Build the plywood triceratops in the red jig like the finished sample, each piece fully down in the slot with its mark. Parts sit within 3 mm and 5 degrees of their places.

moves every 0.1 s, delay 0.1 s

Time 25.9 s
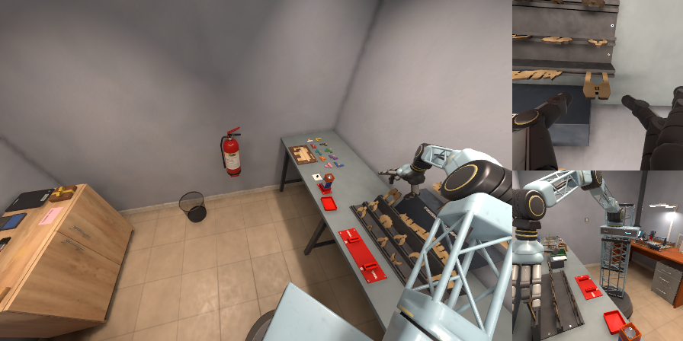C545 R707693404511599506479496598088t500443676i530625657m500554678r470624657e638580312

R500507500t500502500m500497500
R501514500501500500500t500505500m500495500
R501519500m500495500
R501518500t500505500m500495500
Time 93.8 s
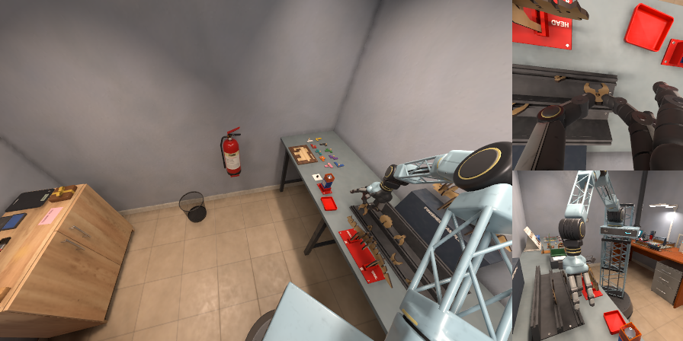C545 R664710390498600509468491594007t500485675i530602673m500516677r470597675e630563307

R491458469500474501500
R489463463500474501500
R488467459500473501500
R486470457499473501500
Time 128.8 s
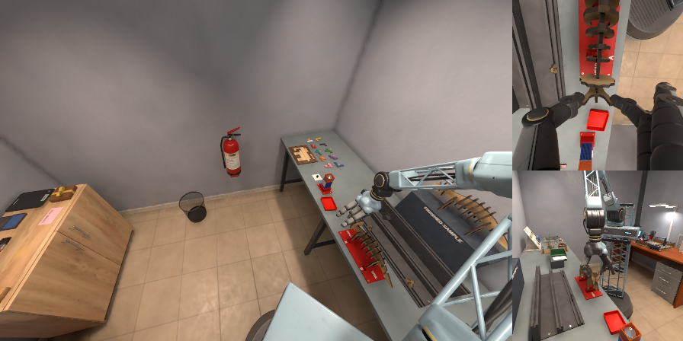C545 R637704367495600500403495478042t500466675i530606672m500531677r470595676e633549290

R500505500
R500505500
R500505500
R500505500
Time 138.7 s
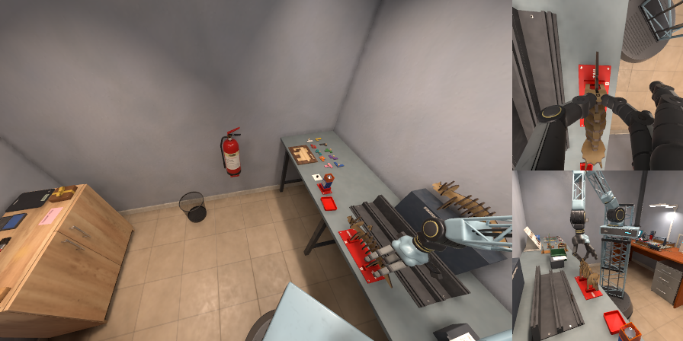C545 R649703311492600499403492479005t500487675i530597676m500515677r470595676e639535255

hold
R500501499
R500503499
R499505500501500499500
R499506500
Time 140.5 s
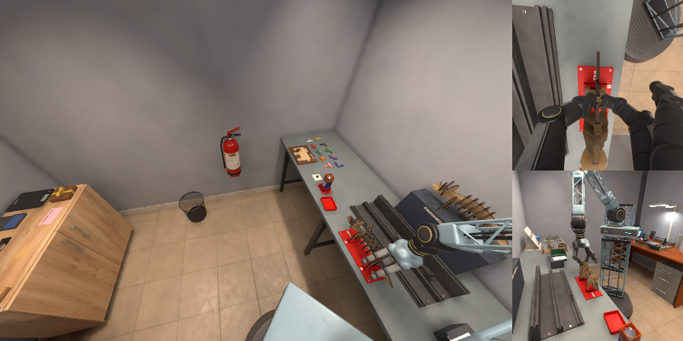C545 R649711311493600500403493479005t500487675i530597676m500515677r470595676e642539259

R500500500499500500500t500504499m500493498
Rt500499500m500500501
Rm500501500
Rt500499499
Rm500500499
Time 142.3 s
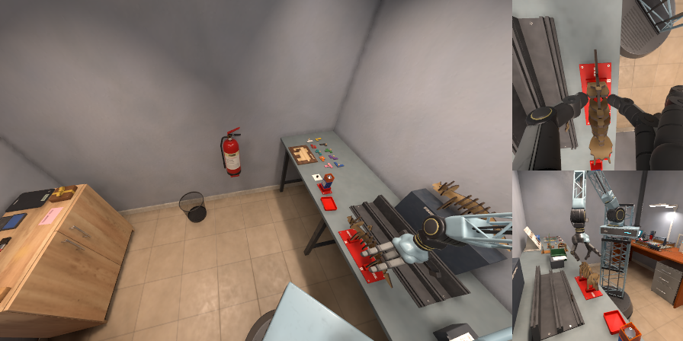C545 R650698315493600500400493497033t500471675i530622660m500527678r470624657e634532256

R517485547500529500500
R518494551501528500500
R518502551501528500500
R517507551501528500500
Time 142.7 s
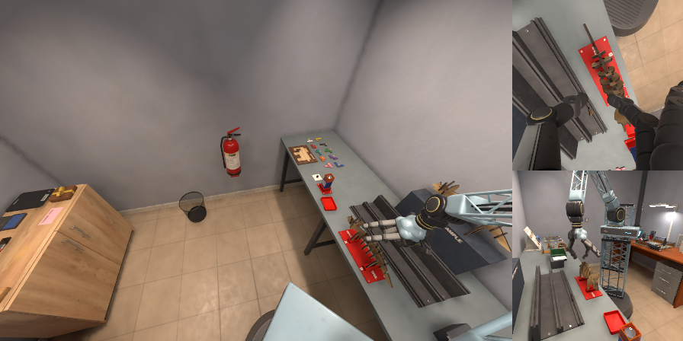C545 R656693331493600502406493532033t500471675i530622659m500527678r470624657e633533263

R517513550500529500500
R517518549501529499500
R516524545501528499500
R514530541501528499500
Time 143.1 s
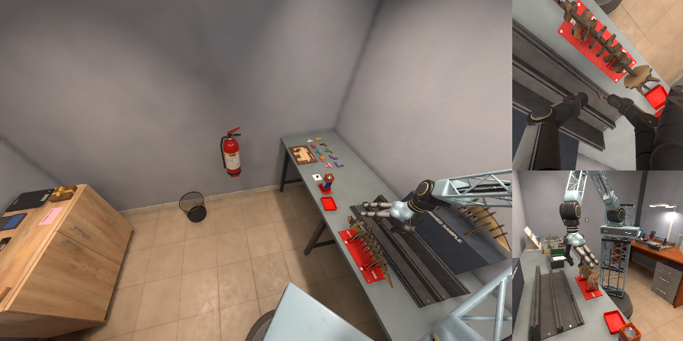C545 R663697352494600505426492567033t500471675i530622659m500527678r470624657e635542278

R511539534501528499500
R509544527501528499500
R506543516501525499500
R504537508501520499500
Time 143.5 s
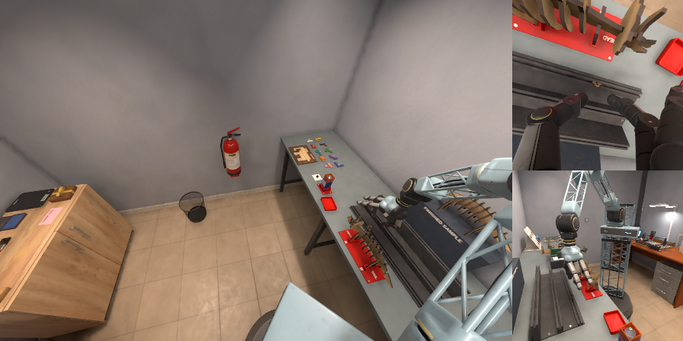C545 R668712366496600507459492591033t500471675i530622659m500527678r470624657e635555295

R501528502501511499500
R500519500501504499500
R500509499
hold
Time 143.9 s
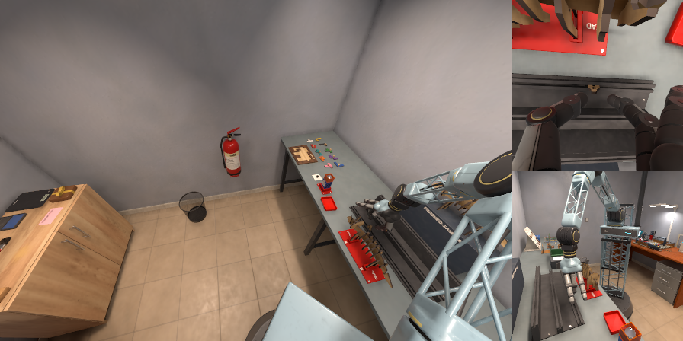C545 R669724369498600508477492597033t500471675i530622659m500527678r470624657e635563302

R500500499500500500500
hold
R500500500
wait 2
R500507499t500503500i500503497m500496500
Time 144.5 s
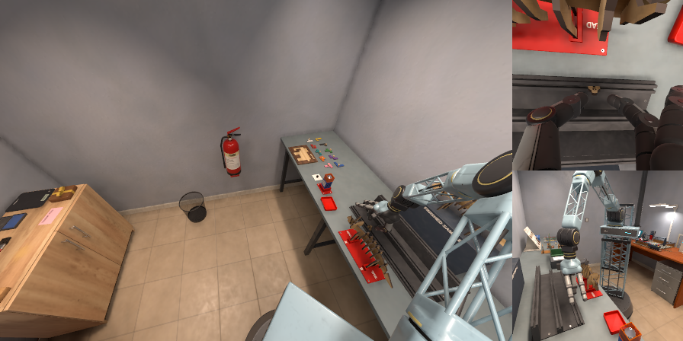C545 R669725369498600508477492597033t500471675i530622659m500527678r470624657e636563303

R501515498500501500500t500504500m500495500
R501518498m500495500
R501515499t500504501i500503497m500495500
R500510499t500504501m500495500
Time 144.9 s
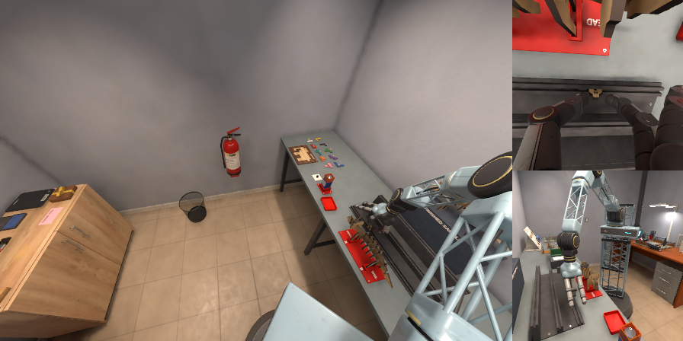C545 R669730368498600508478492597025t500474675i530621660m500523678r470624657e637567304

R500506500t500504500m500495500
R500503500t500505500m500495500
Rt500506500m500495500
Rm500495500
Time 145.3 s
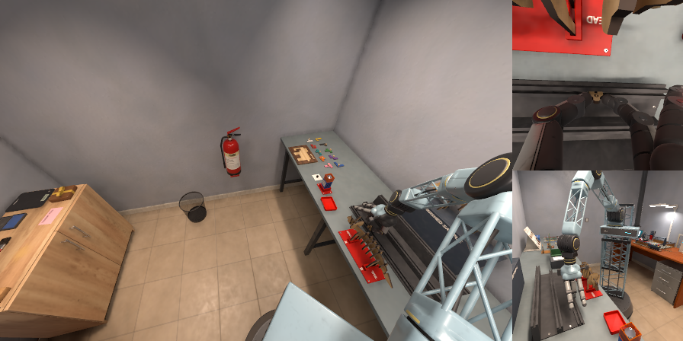C545 R669733368498600508478492597015t500479676i530621661m500517678r470624657e638569305

Rt500505500m500495500
Rt500501500m500499500
Rt500510496i500502498m500485493r500497503
Rt500520491i500499501m500470484r500494505
Rt500527486i500495504m500461476r500493506
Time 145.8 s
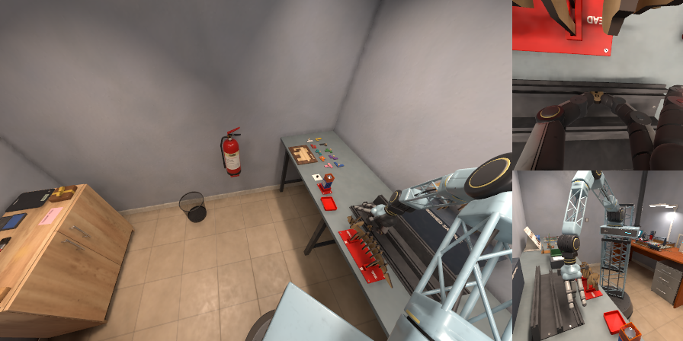C545 R669733368498600508478492597008t500482676i530620661m500514678r470624657e638569305

Ri500493505r500492506
Ri500492506r500492506
Ri500492505m500461477r500492506
Ri500492505r500492505
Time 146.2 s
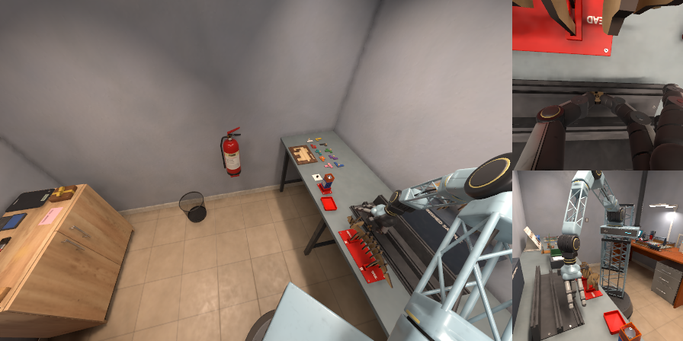C545 R669733368498600508478492597005t500484675i530612667m500513677r470614665e638569305

R500498500r500492505
R500491500i500493504r500492505
R500481500501499500500i500493504r500492505
R500468499501492500500r500492504
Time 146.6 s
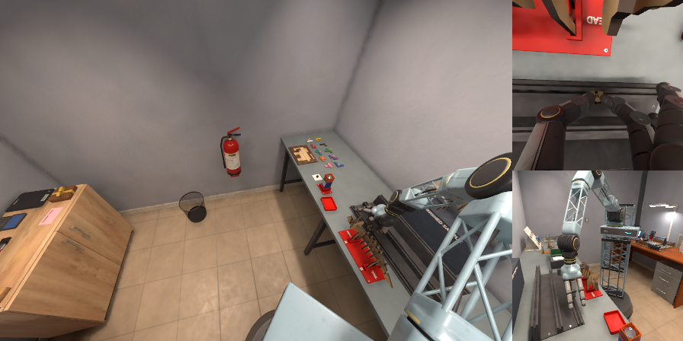C545 R669731368498600508478492597005t500484675i530605672m500513677r470606671e637568304

R499458496500484500500i500496502r500493503
R497452488499478500500
R494451479499475501500i500498501r500496502
R491456468500474501500
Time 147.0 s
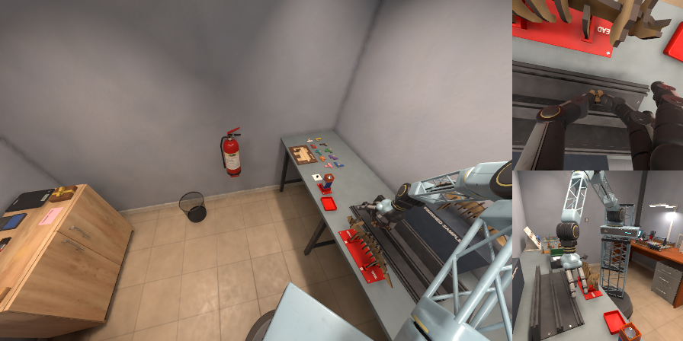C545 R668716366497600508460491591005t500484675i530599675m500513677r470597675e636557296

R489462460500473501500i500498501
R486469454499473501500
R485474452499473501500
R485479449499473501500
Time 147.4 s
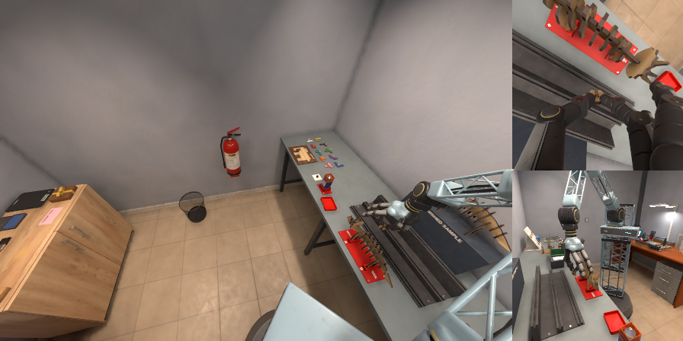C545 R664700351494600507429491570005t500484675i530597676m500513677r470594676e636543278

R484483447499474501500
R484486446499474501500
R483488446500473501500
R483491445500473501500
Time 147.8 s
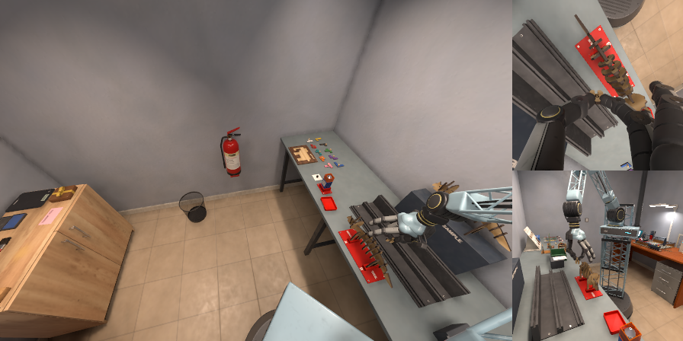C545 R658692330493600504408492539005t500484675i530597676m500513677r470594677e634533261

R484497446499473501500
R486512455499474501500
R489528467499475501500
R494537482499479501500
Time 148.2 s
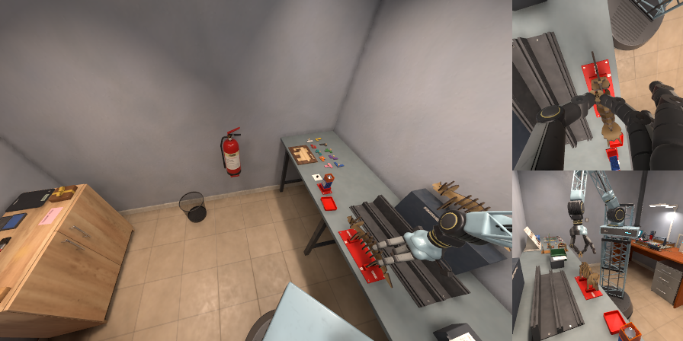C545 R652691310492600501400492502005t500484675i530597676m500513677r470594677e633528247

R498536494499485501500e521521516
R499528500499492500500
R500519500
R500509499
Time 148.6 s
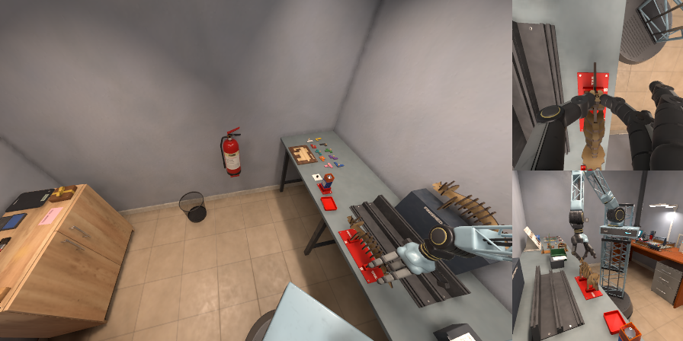C545 R650706305491600498403491479005t500484675i530597676m500513677r470594677e641536252

hold
R499500500500500500500
hold
hold
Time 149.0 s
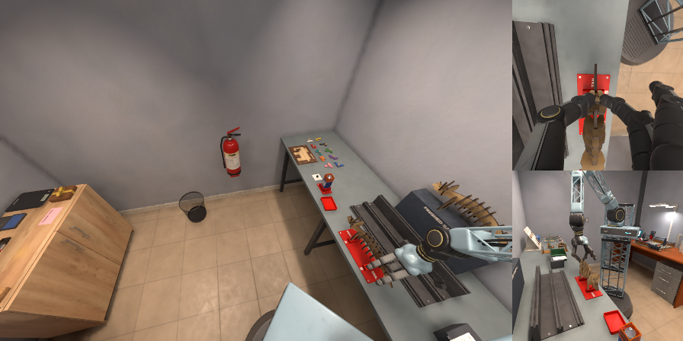C545 R650707304491600498403491479005t500484675i530597676m500513677r470594677e642537253

hold
R500500500
R500502500501500500500
R500505500
R500506500501499501500
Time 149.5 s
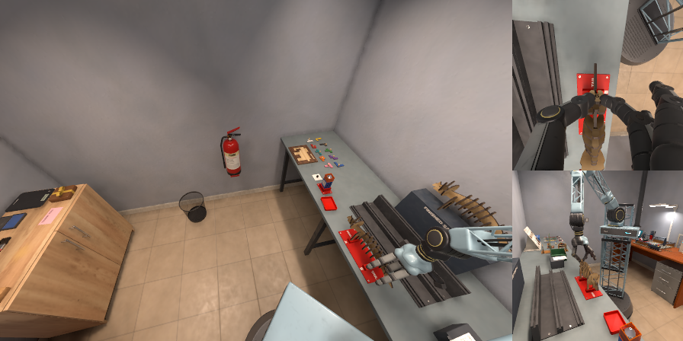C545 R650707305491600499403491479005t500484675i530597676m500513677r470594677e642537253

R500505501
R501505500
R500505500
R500505500
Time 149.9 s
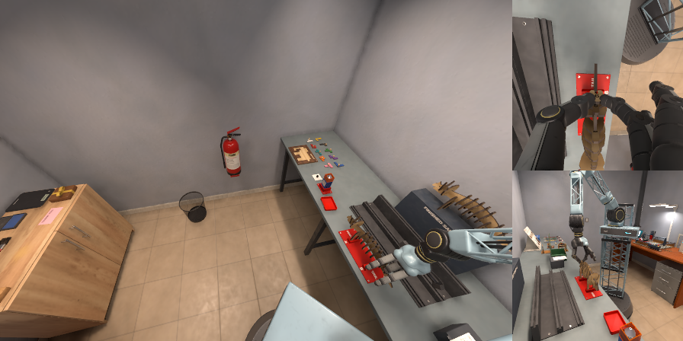C545 R650710305490600499403490478005t500484675i530597676m500513677r470594677e644539253

R500505500
R500505500
R500505500
R500505500
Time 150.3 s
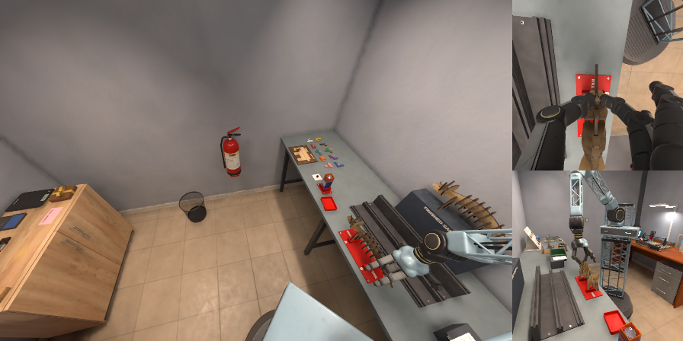C545 R650712305490600499403490478005t500484675i530597676m500513677r470594677e645540255

R500505500
R500505500
R500504500
hold
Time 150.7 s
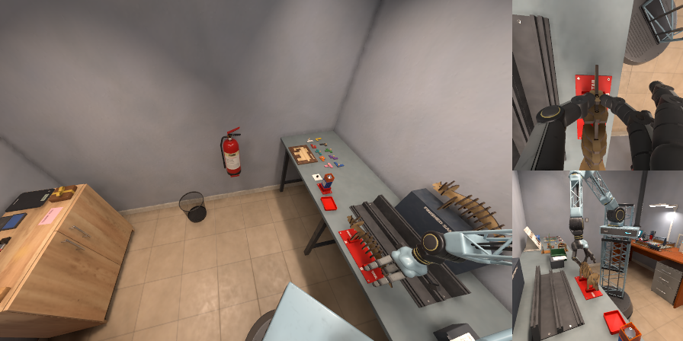C545 R650714305490599499403490478005t500484675i530597676m500513677r470594677e646541256

hold
hold
Rt500517493m500473487
Rt500504499m500493498
R500500500499500500500t500499500m500500501
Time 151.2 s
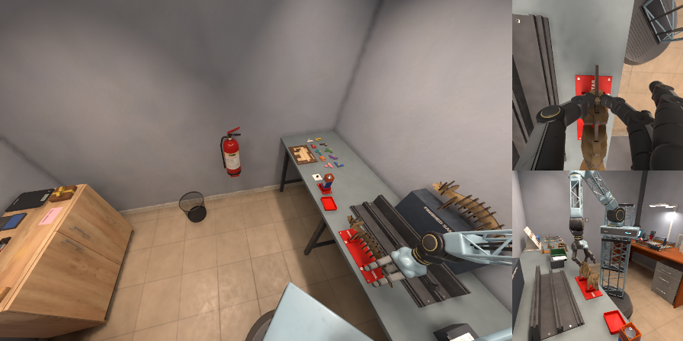C545 R650715305490600499403490478005t500484675i530597676m500513678r470594677e646542256

Rm500500499
Rt500499499m500500499
Rm500500499
Rt500497499m500503499
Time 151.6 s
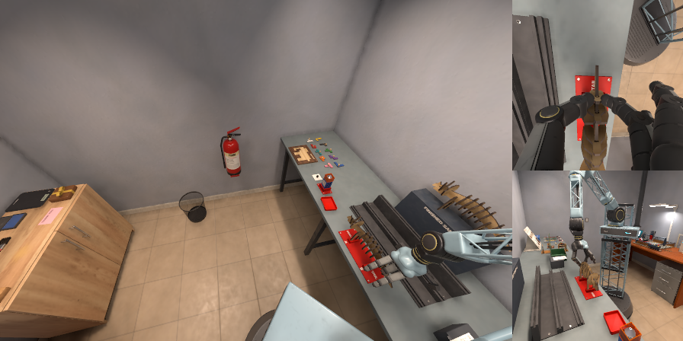C545 R650715305490599499403490478010t500482675i530597676m500515678r470594677e646542256

Rt500492500i500511494m500508500r500513494
Rt500486501i500517490m500513500r500519489
Rt500490501i500520487m500510501r500523486
Ri500514490r500518487
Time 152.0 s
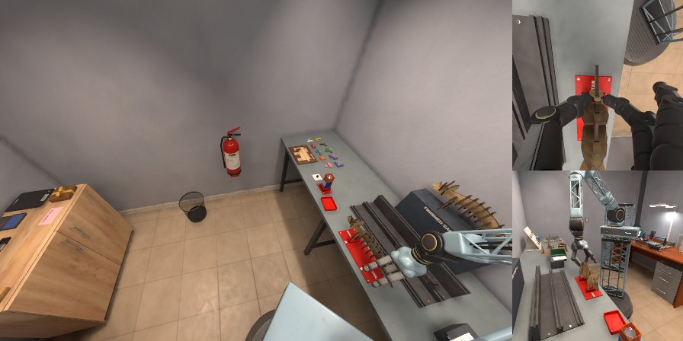C545 R650715305490599499403490478023t500476675i530605671m500522678r470604672e646542256

Rt500499500i500512491r500512491
R500499500t500499500i500508493m500502500r500506495
R500493500t500495500m500505500r500505496
R500484500t500492500m500508500
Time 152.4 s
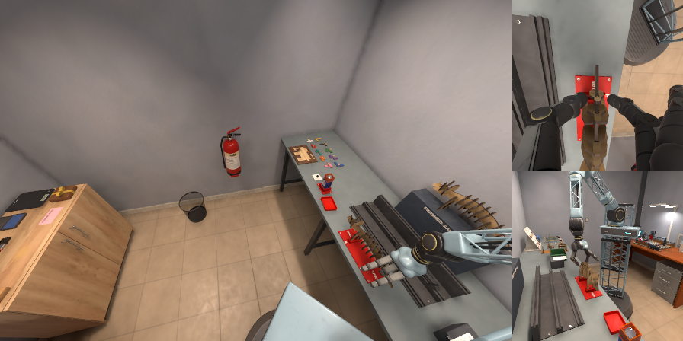C545 R650714305490599499403490478035t500470676i530622659m500528678r470622659e646541256

R500474499t500489500i500502499m500510500
R500467499t500490500m500509500
R500461498
R500457497
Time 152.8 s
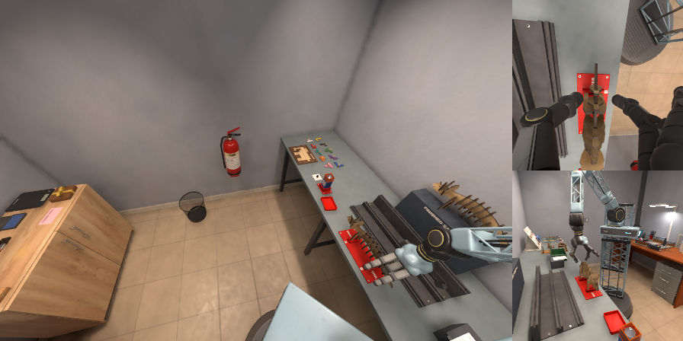C545 R650705305491600499403490478053t500461676i530625657m500537678r470625657e641536251

R501455494
R502457492
R502462491
R502469492
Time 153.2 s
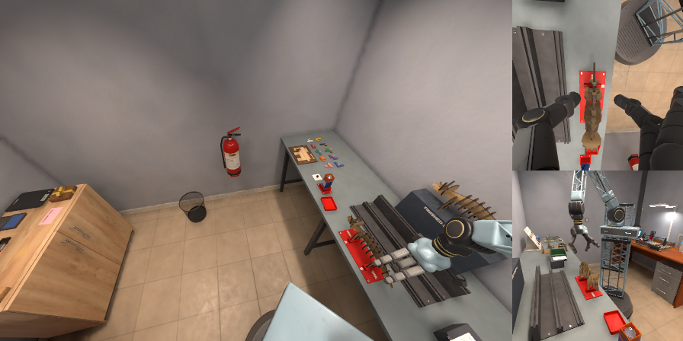C545 R651687302491600499403491478059t500457676i530625657m500540678r470625657e631526240

R502478494
R502487496
R501494498
R500498499
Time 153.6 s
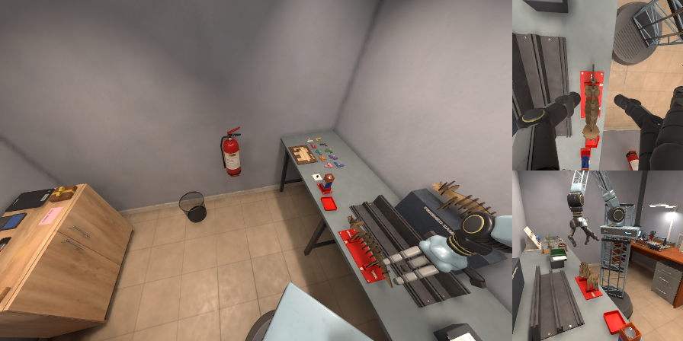C545 R652677300490600499403490478059t500457676i530625657m500540678r470625657e624521234

hold
hold
hold
hold
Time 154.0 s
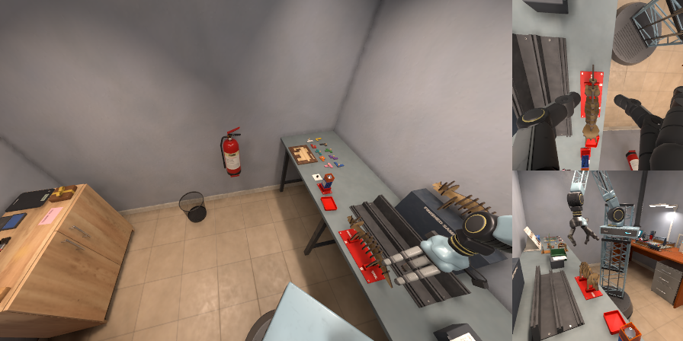C545 R652677300490600498403490478059t500457676i530625657m500540678r470625657e623520234

hold
hold
hold
hold
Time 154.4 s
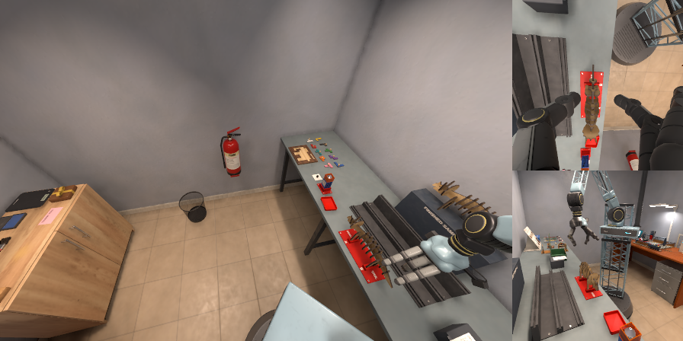C545 R652677300490600498403490478059t500457676i530625657m500540678r470625657e624520234

done
